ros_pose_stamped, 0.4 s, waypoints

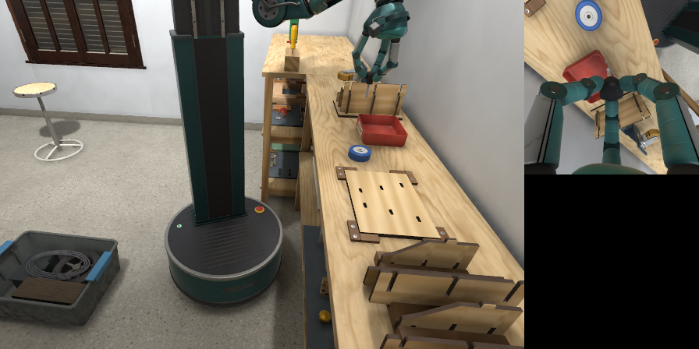R 353 329 1024, -11 -1 -99, -99 -11 11, 22, tips 0 -20 152, 16 10 151, -17 10 151. Base. Camera 1006 -196 1244, -78 28 -56, 33 95 3
pose: {position: {x: 0.3529, y: 0.3289, z: 1.0245}, orientation: {x: 0.745, y: -0.664, z: -0.040, w: 0.040}}
gripper: {position: 0.0225}
thumb: {thumb_x: 0.0000, thumb_y: -0.0196, thumb_z: 0.1517}
index: {index_x: 0.0165, index_y: 0.0095, index_z: 0.1513}
middle: {middle_x: -0.0174, middle_y: 0.0100, middle_z: 0.1514}
base: {forward: 0.0000, left: 0.0000, turn_left: 0.000}

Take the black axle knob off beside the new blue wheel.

pose: {position: {x: 0.4134, y: 0.3004, z: 0.9962}, orientation: {x: 0.698, y: -0.714, z: -0.033, w: 0.036}}
gripper: {position: 0.0283}
thumb: {thumb_x: 0.0000, thumb_y: 0.0166, thumb_z: 0.1276}
index: {index_x: -0.0226, index_y: -0.0155, index_z: 0.1142}
middle: {middle_x: 0.0217, middle_y: -0.0150, middle_z: 0.1153}
